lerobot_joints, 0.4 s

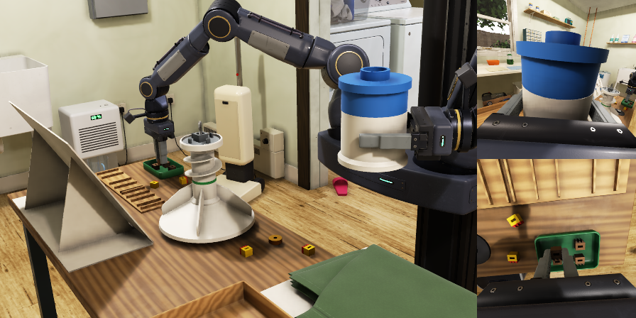R joints 30 55 -38 65 23 52 -61, 415 -618 793, 0 0 -100, -1 -100 0, 19. L joints 35 17 -6 121 88 76 29, 461 268 1091, 73 -68 0, -68 -73 0, 98. Torso joints 522. Base. Camera 1086 877 1356, -50 -80 -34, -83 55 -5
{"right_j1.pos": 30.2, "right_j2.pos": 54.8, "right_j3.pos": -38.5, "right_j4.pos": 64.9, "right_j5.pos": 22.8, "right_j6.pos": 52.0, "right_j7.pos": -61.4, "right_grip.pos": 17, "left_j1.pos": 34.9, "left_j2.pos": 16.9, "left_j3.pos": -6.1, "left_j4.pos": 120.7, "left_j5.pos": 87.8, "left_j6.pos": 75.9, "left_j7.pos": 28.8, "left_grip.pos": 89, "t1.pos": 522.1, "forward.pos": 0.0, "left.pos": 0.0, "turn_left.pos": 0.0}

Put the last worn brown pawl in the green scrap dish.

{"right_j1.pos": 31.8, "right_j2.pos": 57.1, "right_j3.pos": -37.1, "right_j4.pos": 64.2, "right_j5.pos": 23.5, "right_j6.pos": 50.2, "right_j7.pos": -62.0, "right_grip.pos": 0, "left_j1.pos": 34.9, "left_j2.pos": 16.9, "left_j3.pos": -6.1, "left_j4.pos": 120.7, "left_j5.pos": 87.8, "left_j6.pos": 75.9, "left_j7.pos": 28.8, "left_grip.pos": 80, "t1.pos": 522.1, "forward.pos": 0.1, "left.pos": 0.1, "turn_left.pos": 0.0}
